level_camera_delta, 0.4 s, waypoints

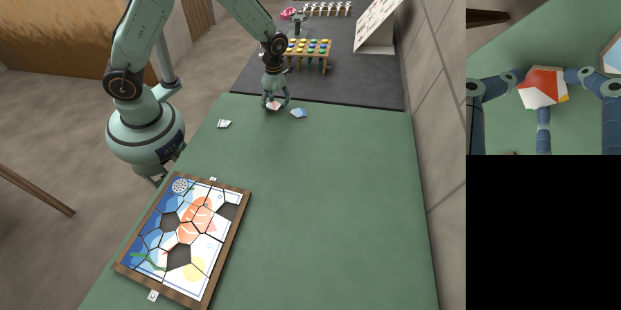R 90 573 738, 0 100 1, 15 1 -99, 52, tips 0 -33 146, 30 18 146, -31 18 146. Base. Camera 596, -11 76 64, 99 14 0

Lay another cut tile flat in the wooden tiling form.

R439470385499482500485t500509497i490494497m510494496 B500500500
